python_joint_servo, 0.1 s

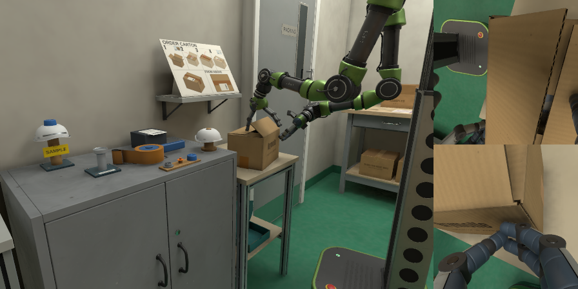R joints -1 -13 89 77 -66 41, 478 -64 123, 60 40 -69, 20 -91 -36, 0, tips 0 -6 145, 12 2 146, -12 3 146. L joints -18 12 91 -9 -78 -162, 536 78 195, -23 0 -97, 97 0 -23, 126, tips 0 84 140, 12 -83 141, -12 -83 141. Torso joints 784. Base. Camera 92 1275 436, 49 -83 -25, -86 -51 -1
right.servo_j([-0.013, -0.224, 1.551, 1.339, -1.150, 0.716])
right.gripper.move(0.000)
right.move_thumb(0.000, -0.006, 0.145)
right.move_index(0.012, 0.002, 0.146)
right.move_middle(-0.012, 0.003, 0.146)
left.servo_j([-0.317, 0.215, 1.584, -0.150, -1.354, -2.824])
left.gripper.move(0.126)
left.move_thumb(0.000, 0.084, 0.140)
left.move_index(0.012, -0.083, 0.141)
left.move_middle(-0.012, -0.083, 0.141)
torso.move(0.784)
base.move(0.000, 0.000, 0.000)

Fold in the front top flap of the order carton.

right.servo_j([-0.015, -0.218, 1.545, 1.339, -1.148, 0.716])
right.move_thumb(0.000, -0.004, 0.144)
right.move_index(0.012, 0.002, 0.145)
right.move_middle(-0.012, 0.001, 0.145)
left.servo_j([-0.318, 0.207, 1.588, -0.145, -1.359, -2.824])
left.move_thumb(0.000, 0.080, 0.142)
left.move_index(0.012, -0.082, 0.141)
